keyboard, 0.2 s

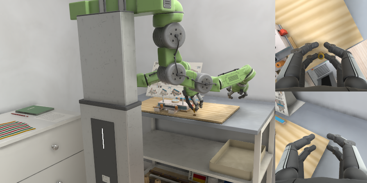R 586 385 1593, 7 64 77, 100 0 -10, 31, tips 18 -24 147, 18 23 147, -18 23 146, -18 -23 147. L 322 421 1479, 35 93 16, 41 0 -91, 12, tips 19 14 147, 18 -14 146, -18 -15 147, -18 15 147. Base. Camera 485, -1 21 98, 100 5 0

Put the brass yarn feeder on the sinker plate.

R> x1 L> a15 r10 w11 e2
